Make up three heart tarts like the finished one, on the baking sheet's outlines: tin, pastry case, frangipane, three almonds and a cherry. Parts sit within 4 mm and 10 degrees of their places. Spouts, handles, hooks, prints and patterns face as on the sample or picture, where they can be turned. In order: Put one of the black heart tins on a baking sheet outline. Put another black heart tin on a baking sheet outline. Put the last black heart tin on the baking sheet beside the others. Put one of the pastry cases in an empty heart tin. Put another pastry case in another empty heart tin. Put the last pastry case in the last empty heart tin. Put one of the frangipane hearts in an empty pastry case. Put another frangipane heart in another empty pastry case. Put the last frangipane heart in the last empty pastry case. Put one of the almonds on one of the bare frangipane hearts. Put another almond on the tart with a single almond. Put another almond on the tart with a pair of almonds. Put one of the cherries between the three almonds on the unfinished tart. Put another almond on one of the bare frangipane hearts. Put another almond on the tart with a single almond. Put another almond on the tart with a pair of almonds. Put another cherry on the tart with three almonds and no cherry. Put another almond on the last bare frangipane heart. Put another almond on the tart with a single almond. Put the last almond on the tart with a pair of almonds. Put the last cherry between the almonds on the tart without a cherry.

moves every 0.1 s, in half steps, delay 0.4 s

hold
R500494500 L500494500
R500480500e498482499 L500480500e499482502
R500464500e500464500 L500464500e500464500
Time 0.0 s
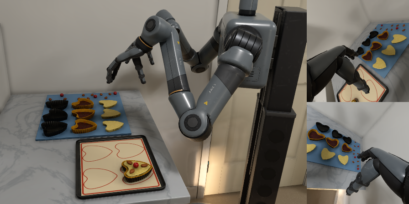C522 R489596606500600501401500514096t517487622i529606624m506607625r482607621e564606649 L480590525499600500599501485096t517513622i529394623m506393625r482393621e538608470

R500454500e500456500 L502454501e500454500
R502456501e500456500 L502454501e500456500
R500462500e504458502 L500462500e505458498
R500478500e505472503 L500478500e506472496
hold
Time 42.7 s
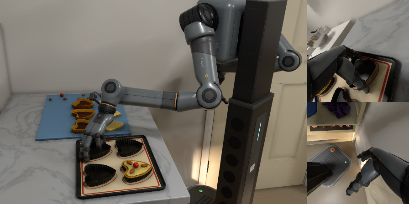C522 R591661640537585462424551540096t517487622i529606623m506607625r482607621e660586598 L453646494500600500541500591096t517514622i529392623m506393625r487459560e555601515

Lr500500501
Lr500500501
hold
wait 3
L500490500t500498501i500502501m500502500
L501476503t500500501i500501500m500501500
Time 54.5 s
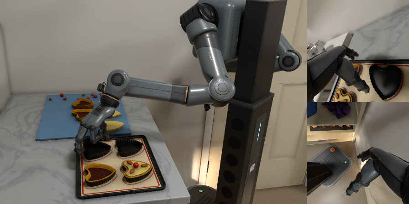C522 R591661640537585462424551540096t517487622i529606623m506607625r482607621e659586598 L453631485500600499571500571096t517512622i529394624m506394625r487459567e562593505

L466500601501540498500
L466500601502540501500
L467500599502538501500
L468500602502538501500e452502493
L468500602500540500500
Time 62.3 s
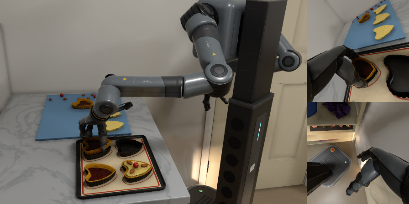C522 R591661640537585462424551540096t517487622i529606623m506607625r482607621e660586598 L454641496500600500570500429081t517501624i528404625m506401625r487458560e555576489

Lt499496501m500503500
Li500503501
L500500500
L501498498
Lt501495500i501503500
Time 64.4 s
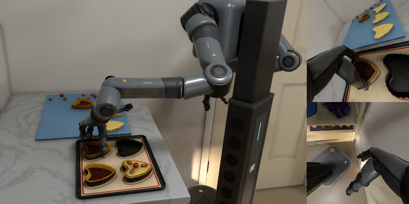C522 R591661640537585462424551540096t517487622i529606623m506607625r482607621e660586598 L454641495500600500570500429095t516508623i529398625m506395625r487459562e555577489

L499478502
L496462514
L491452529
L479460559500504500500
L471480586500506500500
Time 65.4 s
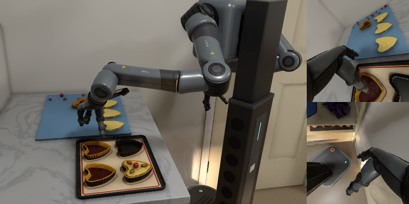C522 R591661640537585462424551540096t517487622i529606623m506607625r482607621e660586598 L448631513500600500567500426096t517512622i529395624m506394625r487459566e551576488

L467500604500518500500
L467500604502518501500
L467500604502518501500
L467500604499520502500
L467500604499520502500
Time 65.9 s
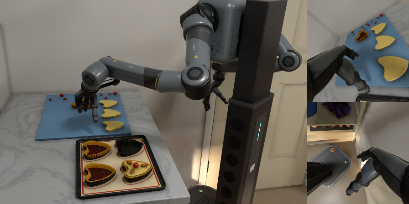C522 R591661640537585462424551540096t517487622i529606623m506607625r482607621e660586598 L439631541501600500556500417096t517512622i529395624m506394625r487459566e534580490

L467500604502518501500
L468500602502518501500
L468502602500516500500
L469504600500514500500
L472508589502512501500
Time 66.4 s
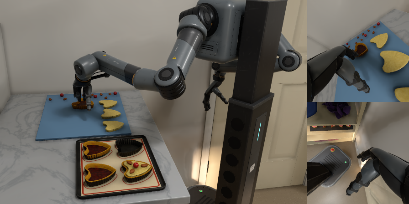C522 R591661640537585462424551540096t517487622i529606623m506607625r482607621e660586598 L430631569500600500540500408096t517512622i529395624m506394625r487459566e514584499

L479514570502508501500
L488516545502506501500
L494514523
L498508508
hold
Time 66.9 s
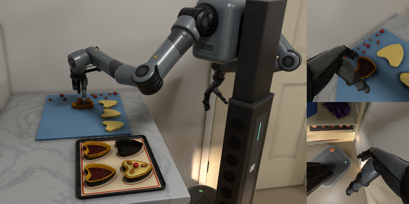C522 R591661640537585462424551540096t517487622i529606623m506607625r482607621e660586598 L422633593500600500529499404096t517512622i529395624m506394625r487459566e497586515

hold
hold
hold
L500500500
hold
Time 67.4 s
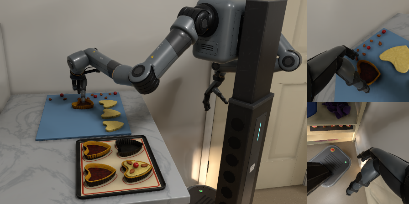C522 R591661640537585462424551540096t517487622i529606623m506607625r482607621e660586598 L422635596500600500527500404096t517512622i529395624m506394625r487459566e496587518

hold
hold
L500508500
L500518500
L500528500
L500532500
L500526500
L500518500
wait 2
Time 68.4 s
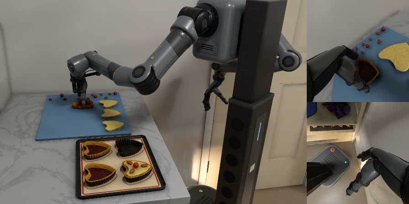C522 R591661640537585462424551540096t517487622i529606623m506607625r482607621e660586598 L422641596500600500527500404096t517512622i529395624m506394625r487459566e497588519

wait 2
Lt500493502i500501501m500501500
Lt500489502i500505501m500504500
hold
Li499507500m500504499
Lt500502500i500501501m500504500
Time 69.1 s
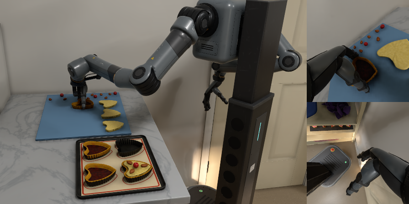C522 R591661640537585462424551540096t517487622i529606623m506607625r482607621e660586598 L422643597500600500527500404096t517512622i529395624m506394625r487459566e497589519

Lt500498500i500501500m500500501
Lt500493501i500502501m500500501r500500498
Lr500500497
Lt500495501i500503501m500502500
Li500504501r500500497
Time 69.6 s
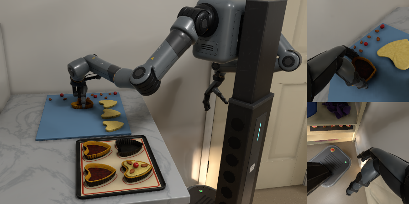C522 R591661640537585462424551540096t517487622i529606623m506607625r482607621e660586598 L422643596500600500527500404089t517505624i528400625m506398624r487459566e497589519

Lr500500497
hold
L500492500
L500482500r500499499
L504462495
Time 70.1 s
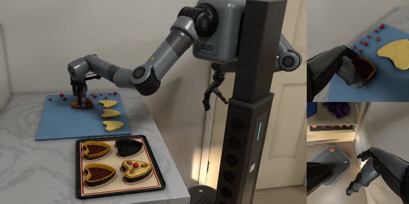C522 R591661640537585462424551540096t517487622i529606623m506607625r482607621e660586598 L422643596500600500527500404087t517502624i528400625m506398625r487459562e497589519

L508444488
L523442464500498500500
L540456437500496500500
L554474417500494500500
L557488410500492500500
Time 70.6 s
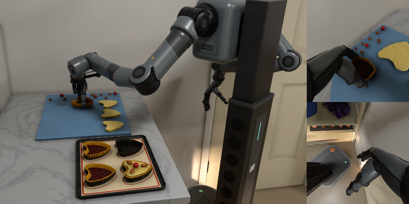C522 R591661640537585461424551540096t517487622i529606623m506607625r482607621e660586598 L422639596500600500527500404086t517502624i528400625m506398625r487459560e497588518

L557496410499490497500
L556500411499486497500
L559500410500484500500m500502500
L560500409500482500500
L558500408498482499500
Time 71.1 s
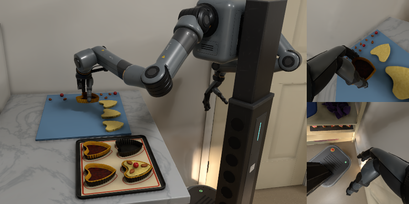C522 R591661640537585461424551540096t517487622i529606623m506607625r482607621e659586598 L433629579499600500531501405085t517501624i528401625m506398625r487458560e509583502

L557500410498482499500e600484480
L556500411499482497500
L556500411501482498500
L556500411500482500500e603496515
L560500409498482499500e603524543
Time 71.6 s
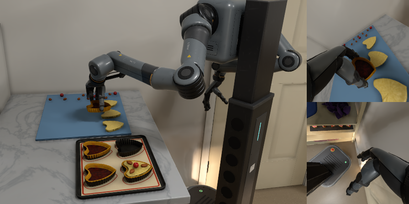C522 R591661640537585461424551540096t517487622i529606623m506607625r482607621e659586598 L448629555499600500545501411085t517501624i528401625m506399625r487458560e535579489

L559500410498482499500e594540563
L556502411498484499500e580540570
L558506412499486497500e565520554
L557510414501486498500
L549514423500488500500
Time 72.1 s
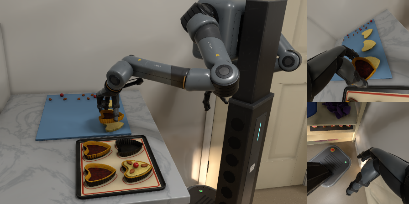C522 R591661640537585462424551540096t517487622i529606623m506607625r482607621e659586598 L465629528499600500561501421084t517501624i528401625m506399625r487458560e569580496

L540520437498492499500
L526522459499496497500
L512520479
L503512493500498500500
hold
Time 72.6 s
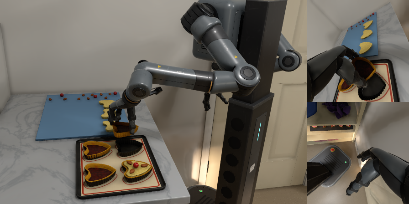C522 R591661640537585462424551540096t517487622i529606623m506607625r482607621e659586598 L480631506499600500571501429084t517501624i528401625m506399625r487458560e583580505

hold
hold
hold
L499510502
L500520500500502500500
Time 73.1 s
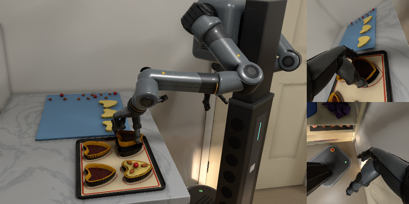C522 R591661640537585462424551540096t517487622i529606623m506607625r482607621e659586598 L483635502500600500572500431084t517501624i528401625m506399625r487458560e583580505

L500526500
L500526500
L500522500
L502514501
L502506501
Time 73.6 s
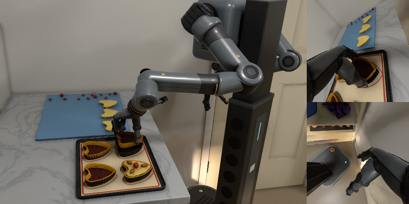C522 R591661640537585462424551540096t517487622i529606623m506607625r482607621e659586598 L483638502500600500572500430084t517501624i528401625m506399625r487458560e583581506

hold
hold
Lt500498500i500501500
Lt500499500m500501500
Lt500501500i500499500m500499500
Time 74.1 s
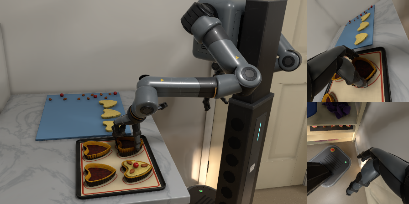C522 R591661640537585462424551540096t517487622i529606623m506607625r482607621e660586598 L483642502500600500572500430084t517501624i528401625m506399625r487458560e582582506

Lt500502500m500498500
Lt500502500i500498500m500497500
Lt500503500i500497499m500497500
Lt500505500m500499500r500501503
Lt500505499r500501505
Lt500504499i500499500r500501505
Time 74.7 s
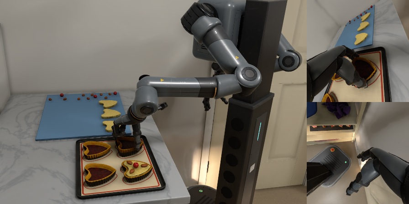C522 R591661640537585462424551540096t517487622i529606623m506607625r482607621e659586598 L483642502500600500572500430086t517502624i528400625m506398625r487458560e582582506

hold
Lr500500502
hold
hold
L500490500t500498500i500501500m500499499
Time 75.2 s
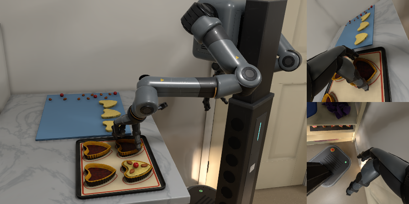C522 R591661640537585462424551540096t517487622i529606623m506607625r482607621e659586598 L483642502500600500572500430095t517509623i529397624m506396625r487460565e582582506

L497476501t500494502i500503501m500502500r500500499
L487462509t500499500i500501500m500502500r500500501
L471456524m500502500
L447466548500498500500r500500501
L427482568500496500500
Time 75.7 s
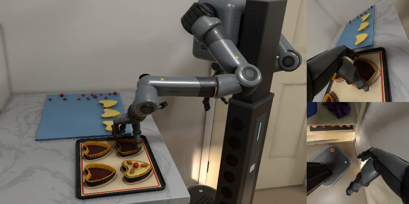C522 R591661640537585462424551540096t517487622i529606623m506607625r482607621e659586598 L483640502500600500572500430094t517508623i529398625m506396625r487460566e582581506

L419494579500494500500
L423498586500492500500e437544504
L432500590500492500500e439546514
L439500595500490500500
L444500598499488502500
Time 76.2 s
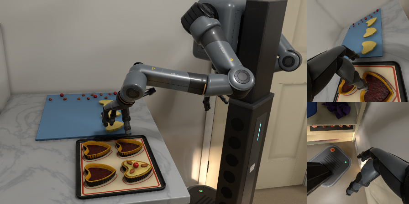C522 R591661640537585462424551540096t517487622i529606623m506607625r482607621e660586598 L468632515500600500573500432090t517508623i528403626m506398625r487460567e572585502

L451500601499488502500
L460500605499488502500
L468500608500486500500
L476500610502486501500e462540559
L484500611502488501500e466538564
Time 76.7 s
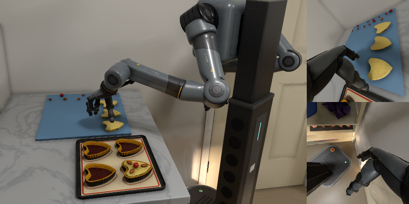C522 R591661640537585462424551540096t517487622i529606623m506607625r482607621e660586598 L453632538500600500579500439090t517508623i528403626m506398625r487460567e559595506

L494502614500488500500
L501502613499488502500
L508502612499488502500e470514537
L512506607500490500500e471510530
L516510593500494500500e475510530
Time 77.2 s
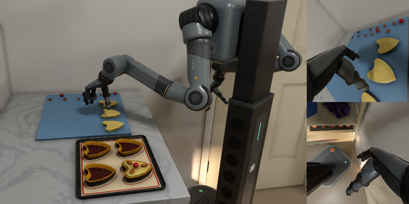C522 R591661640537585462424551540096t517487622i529606623m506607625r482607621e660586598 L446632571500600500587500450090t517508623i528403626m506398625r487460567e545607523

L517512578500496500500e476506518
L511516552500496500500e482500505
L508516526
L504510511
hold
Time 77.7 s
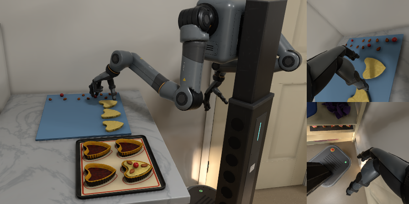C522 R591661640537585462424551540096t517487622i529606623m506607625r482607621e660586598 L449634598500600500590500457090t517508623i528403626m506398625r487460567e537610532

hold
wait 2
L501508498
L501520498500498500500
L500530500
L500534500
